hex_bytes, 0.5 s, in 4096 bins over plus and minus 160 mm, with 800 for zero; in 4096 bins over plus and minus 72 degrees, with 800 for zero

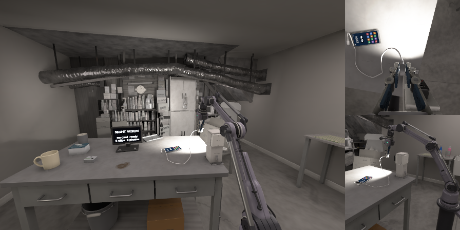R 219 267 887, -5 98 19, 97 1 24, 15. Camera 465, 0 17 99, 100 0 0

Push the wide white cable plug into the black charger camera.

735A8B7D77E4802858FF8
